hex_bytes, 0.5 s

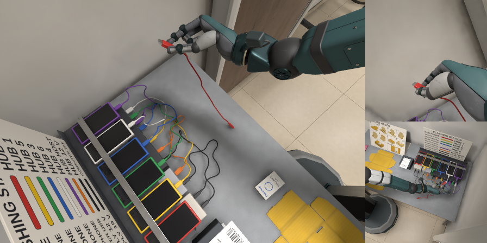R -39 354 296, -95 24 -19, -20 0 98, 3, tips 21 34 126, 16 58 126, 6 45 63. Base. Camera 719, -5 95 31, 100 5 0

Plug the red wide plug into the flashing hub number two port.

800800800800800800FFF7CC7708467EA871849800800800800800800
